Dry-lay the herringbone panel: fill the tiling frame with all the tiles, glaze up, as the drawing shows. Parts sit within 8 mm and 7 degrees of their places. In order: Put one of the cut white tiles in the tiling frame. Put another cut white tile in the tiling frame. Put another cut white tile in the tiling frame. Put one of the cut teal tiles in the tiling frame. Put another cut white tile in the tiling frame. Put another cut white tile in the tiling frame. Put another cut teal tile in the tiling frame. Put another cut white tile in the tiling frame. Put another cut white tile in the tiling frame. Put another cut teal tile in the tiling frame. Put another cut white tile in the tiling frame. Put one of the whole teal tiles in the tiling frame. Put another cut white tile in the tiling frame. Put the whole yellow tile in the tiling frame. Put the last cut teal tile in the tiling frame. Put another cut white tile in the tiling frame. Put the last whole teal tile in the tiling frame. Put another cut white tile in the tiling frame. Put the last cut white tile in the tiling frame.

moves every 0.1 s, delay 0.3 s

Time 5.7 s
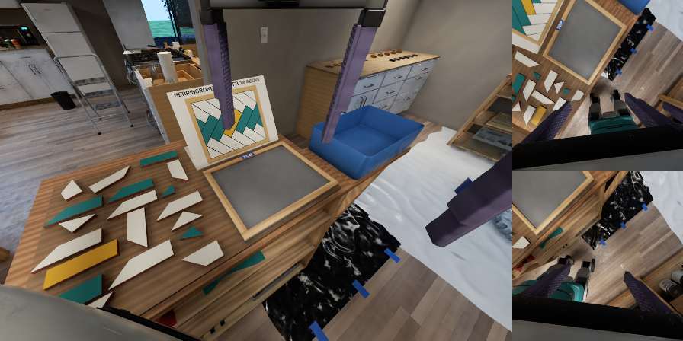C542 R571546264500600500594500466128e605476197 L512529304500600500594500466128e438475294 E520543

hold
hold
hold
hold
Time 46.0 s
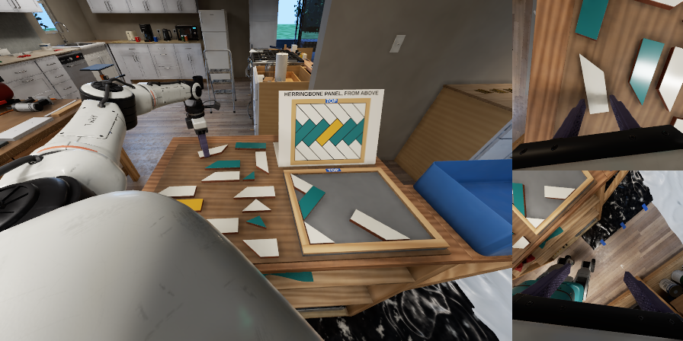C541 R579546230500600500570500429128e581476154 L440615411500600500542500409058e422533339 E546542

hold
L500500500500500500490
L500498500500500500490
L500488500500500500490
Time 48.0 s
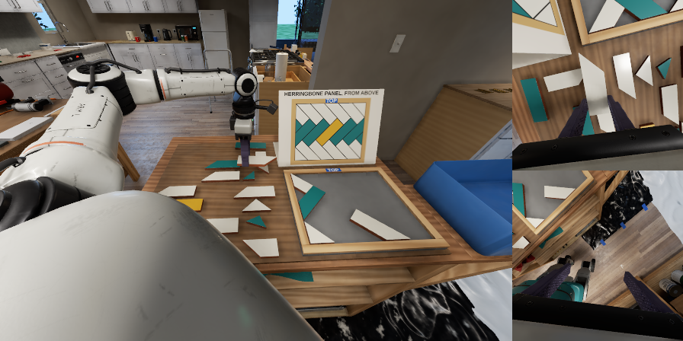C541 R579546230500600500570500429128e581476154 L492598373499600500495500400047e424525339 E546542

L551499463500514499500e542491506
L551500463499514500500e545493504
L551500462499514500500e548494501
L550500462500514499500e549496498
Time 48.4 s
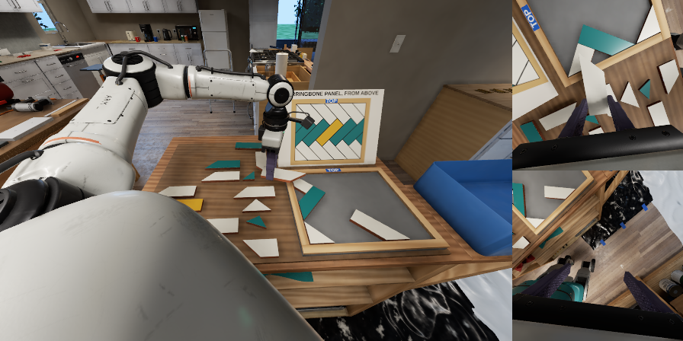C541 R579546230500600500570500429128e581476154 L514598357499600501474500404047e438522343 E546542

L550500463500514499500e550497494
L550505463500514499500e551500491
L549511465500513499500e550505488
L543516468500512499500e545510487
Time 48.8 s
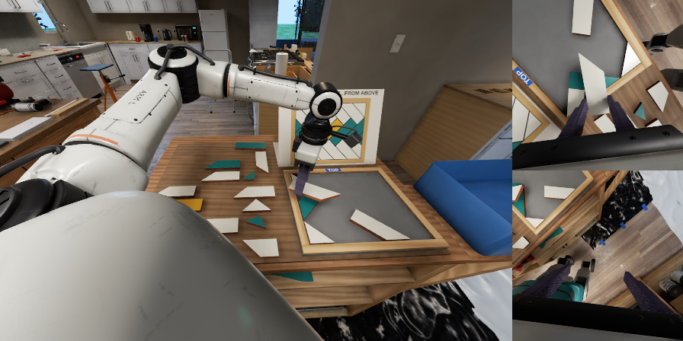C541 R579546230500600500570500429128e581476154 L539598339499600500451500413047e466519343 E546542

L536520473500510499500e537512487
L526518481500507499500e525511490
L516513489500504499500e516507493
L508506495499502499500
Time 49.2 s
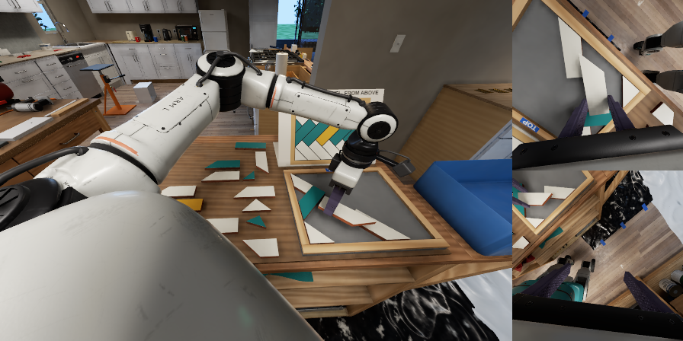C541 R579546230500600500570500429128e581476154 L556603326499600500438500422047e482521339 E546542

hold
hold
hold
hold
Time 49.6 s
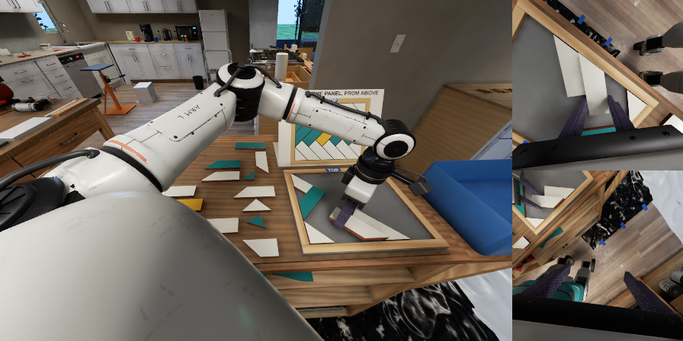C541 R579546230500600500570500429128e581476154 L562608322500600500433500426047e491524336 E546542

L498502501
L497504501
L497507501
L499507501
L501507500
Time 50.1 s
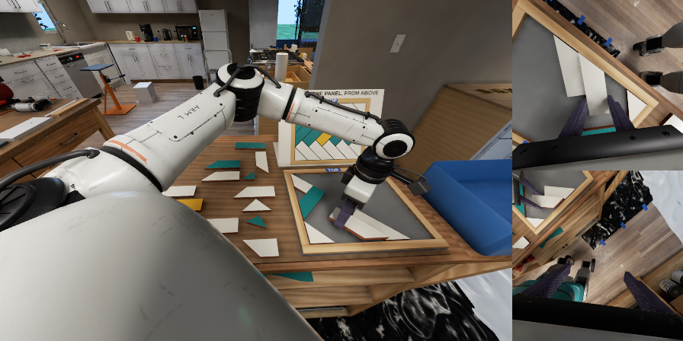C541 R579546230500600500570500429128e581476154 L562609322500600500433500425047e490525336 E546542

L503506499
L502505499
hold
L500501499
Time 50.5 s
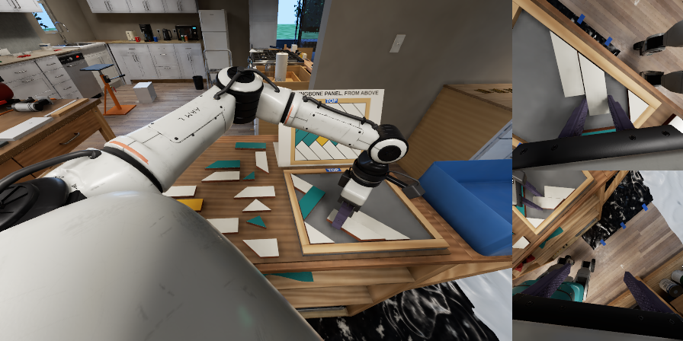C541 R579546230500600500570500429128e581476154 L562612322500600500433500425047e490526336 E546542

hold
hold
L500501499500500500510
L500501500500500500506
hold
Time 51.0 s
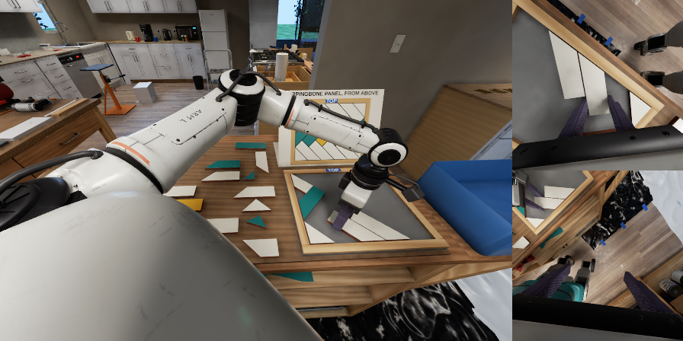C541 R579546230500600500570500429128e581476154 L562613322500600500433500425047e491527336 E546542

hold
L500500500
hold
L499496500
L499491500
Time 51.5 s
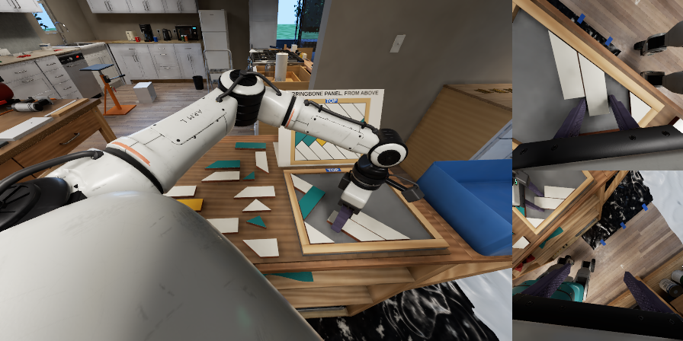C541 R579546230500600500570500429128e581476154 L562613322500600500433500425053e491527336 E546542

L496484498
L492477496
L485472493
L479471490e482480505
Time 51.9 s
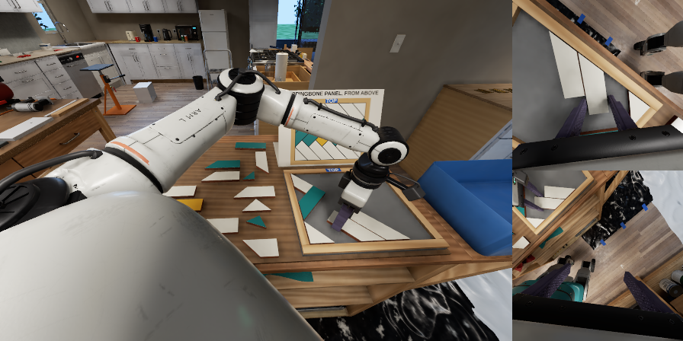C541 R579546230500600500570500429128e581476154 L562611322500600500433500425053e490526336 E546542

L471471487e477480506
L465471483e473481506
L460472480e469482506
L456473478e467484505
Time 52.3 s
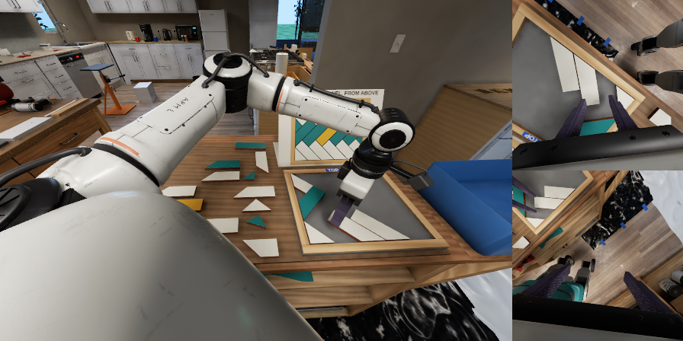C541 R579546230500600500570500429128e581476154 L556600319500600500433500425053e484520338 E546542

L459477480e468487504
L467484485
L480491491
L492496496
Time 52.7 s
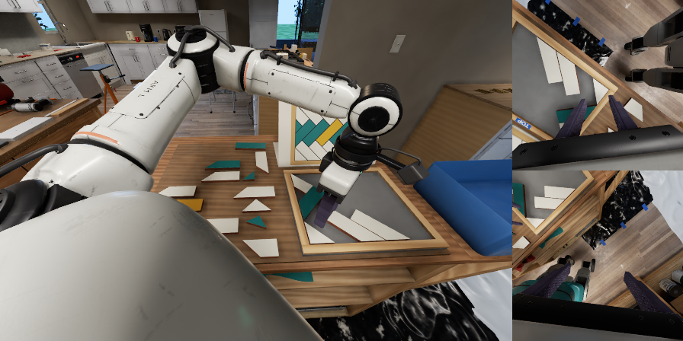C541 R579546230500600500570500429128e581476154 L539588310501600501433501425053e470512340 E546542

hold
hold
hold
B500500497
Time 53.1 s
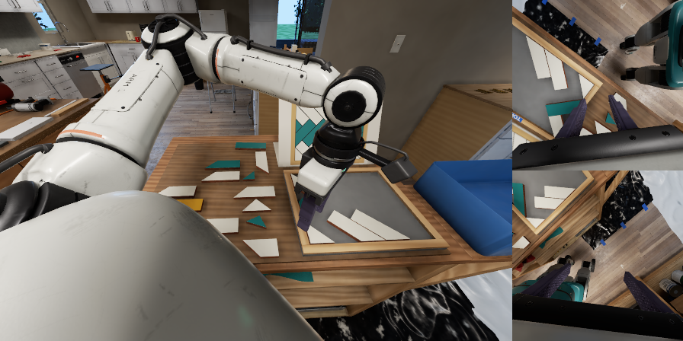C541 R579546230500600500570500429128e581476154 L530583306501600500433501425053e463509341 E546542

B500500489
B500500478
B500500466
R500500499 L501500499 B500500455
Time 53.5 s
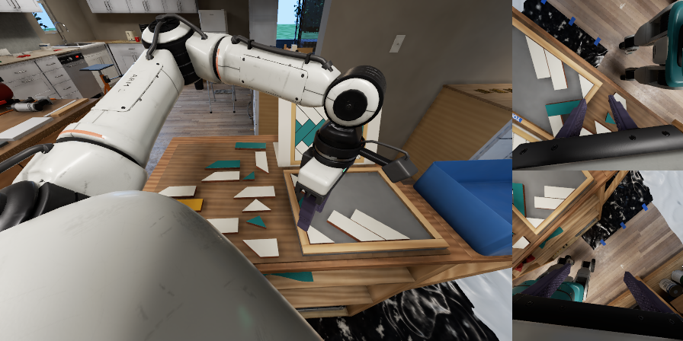C542 R579546230500600500570500429128e581476154 L530583306500600500433500425053e464509341 E546542

B500500445
B500500437
B500500431
R500500499 B500500426
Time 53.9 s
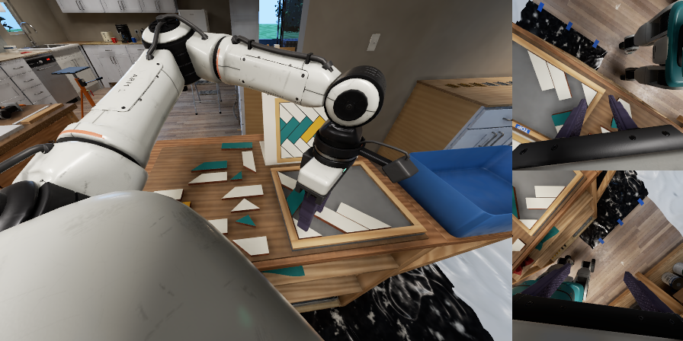C542 R579546229500600500570500429128e581476154 L530583306500600500433500425053e464509341 E546542

B500500423
L500500499500501500500 B500500422
B500500424
L500500500 B500500427
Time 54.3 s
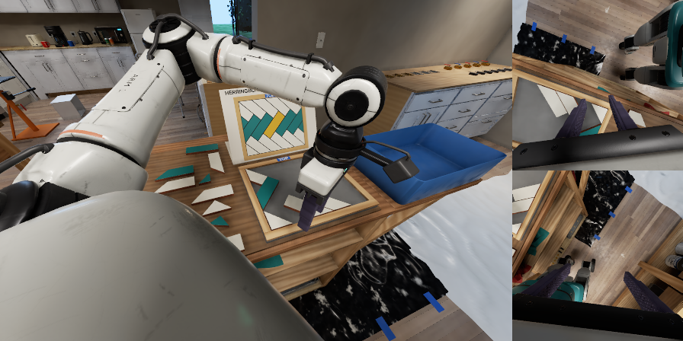C542 R579546229500600500570500429128e581476154 L530583306500600500433500425053e464509341 E546542

B500500432
B500500438
B500500446
B500500456
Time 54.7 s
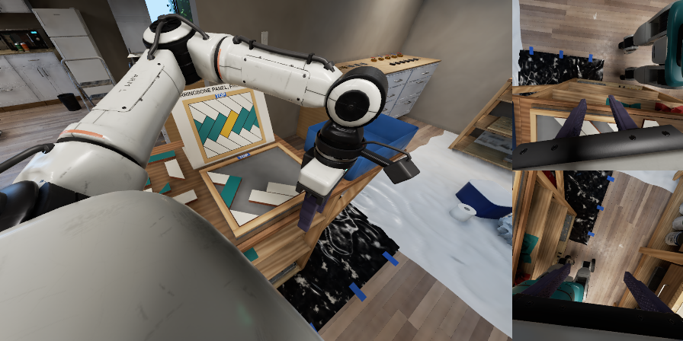C541 R579546229500600500570500429128e581476154 L530583306500600500433500426053e464509341 E546542

R500500501 B500500467
B500500478
L499500501 B500500490
R500500501 L499500501500499500500
